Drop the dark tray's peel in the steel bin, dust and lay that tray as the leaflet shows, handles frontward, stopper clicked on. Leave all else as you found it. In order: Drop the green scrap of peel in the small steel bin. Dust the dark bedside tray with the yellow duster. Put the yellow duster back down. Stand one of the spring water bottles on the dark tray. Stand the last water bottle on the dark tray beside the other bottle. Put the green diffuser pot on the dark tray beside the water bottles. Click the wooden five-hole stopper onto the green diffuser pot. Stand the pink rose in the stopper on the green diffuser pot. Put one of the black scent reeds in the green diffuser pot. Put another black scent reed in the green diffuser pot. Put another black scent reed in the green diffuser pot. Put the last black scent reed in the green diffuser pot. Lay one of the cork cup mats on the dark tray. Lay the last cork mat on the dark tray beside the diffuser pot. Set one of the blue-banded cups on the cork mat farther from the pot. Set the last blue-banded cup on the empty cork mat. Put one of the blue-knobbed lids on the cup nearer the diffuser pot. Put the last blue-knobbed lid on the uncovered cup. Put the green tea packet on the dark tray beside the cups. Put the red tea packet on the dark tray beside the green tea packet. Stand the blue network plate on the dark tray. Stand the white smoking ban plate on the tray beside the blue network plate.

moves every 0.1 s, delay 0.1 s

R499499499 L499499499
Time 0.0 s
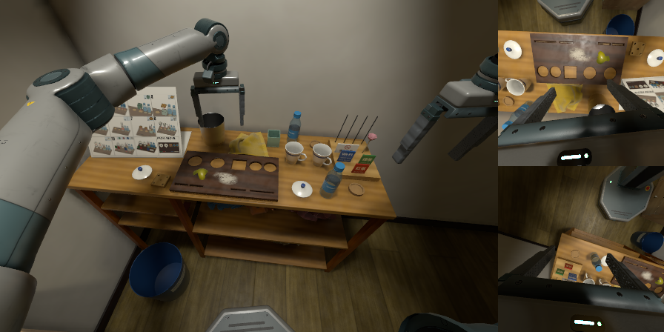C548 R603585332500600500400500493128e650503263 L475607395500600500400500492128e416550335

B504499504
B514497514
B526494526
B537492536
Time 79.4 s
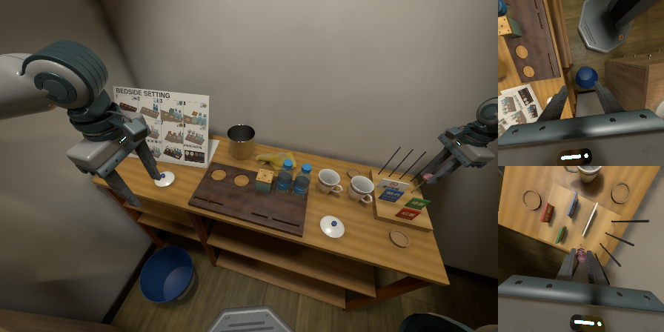C548 R655638359495600499503501600027e659553275 L439598318500600500471500404068e357544299

R495447500500500500497
R482443503500500500496
R466448507500500500508e495485512
R451458511500500499490
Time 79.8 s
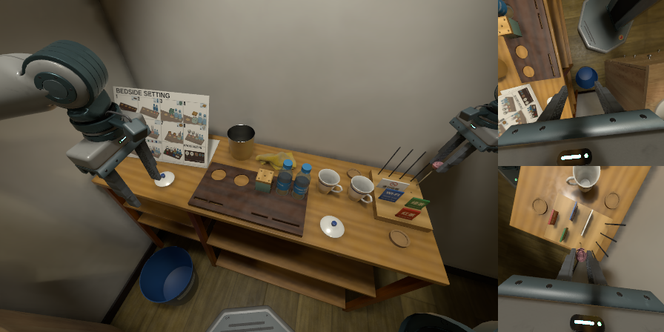C548 R652621359495600500504500600025e660550274 L439598318500600500471500404068e357544299

R441468513
R436477514
R449486510500500500503
R470492505
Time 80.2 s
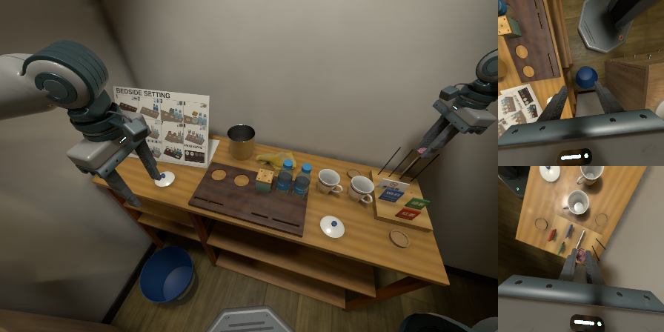C548 R634611364496600500504500600022e657546280 L439598318500600500471500404068e357544299

R488497501
hold
R499499499
hold
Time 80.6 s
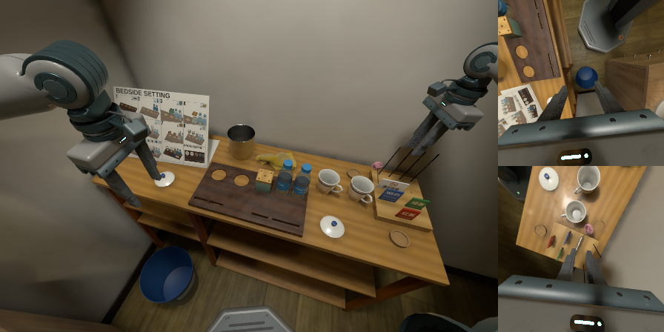C548 R629610365496600500504500600025e656545283 L439598318500600500471500404068e357544299

hold
hold
hold
hold
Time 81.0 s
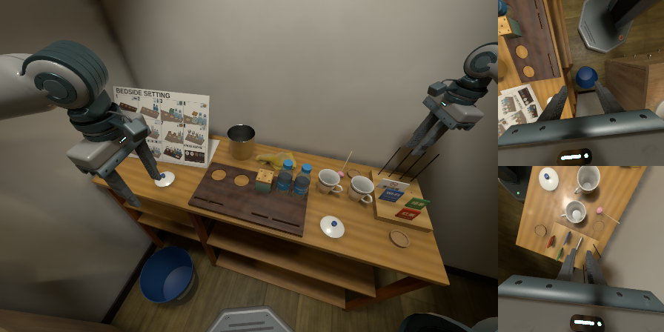C548 R629610365496600500504500600025e656545283 L439598318500600500471500404068e357544299

hold
hold
hold
hold
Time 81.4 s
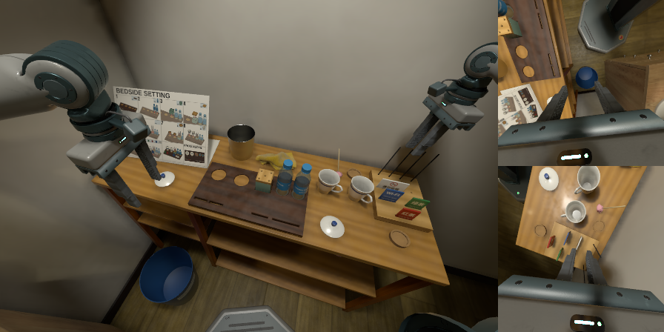C548 R629610365496600500504500600025e656545283 L439598318500600500471500404068e357544299

hold
hold
hold
hold
